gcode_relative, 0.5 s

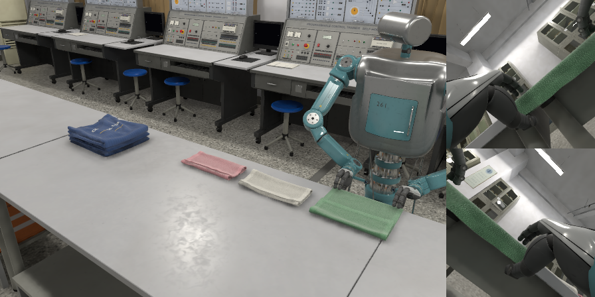R 523 -53 788, 86 6 -50, 50 3 87, 62, tips 15 8 124, 21 85 126, 4 85 125. L 522 168 790, 86 -5 -50, -50 4 -87, 62, tips 15 -9 124, 21 -85 125, 4 -85 125. Base. Camera 1854 376 1598, -72 -55 -42, -61 79 0

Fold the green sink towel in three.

T1 G91 G1 X16.7 Y1.5 Z5.7
T2 G91 G1 X16.8 Y0.8 Z5.9 A0.0 B0.0 C0.0 S62.0
